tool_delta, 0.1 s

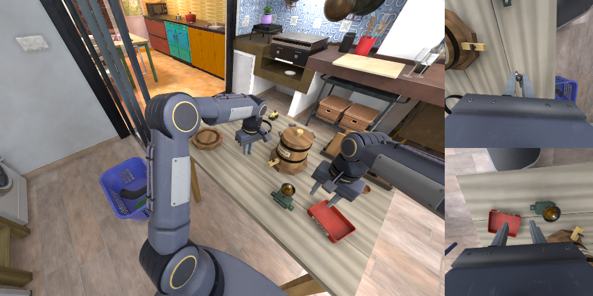R 319 476 259, 0 100 0, -68 0 74, 44. L 111 512 499, 0 100 0, -90 0 -44, 12. Base. Camera 657, 0 70 71, 100 0 0

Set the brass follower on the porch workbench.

R497549511499500500500 L487504501500500497488 B500500500
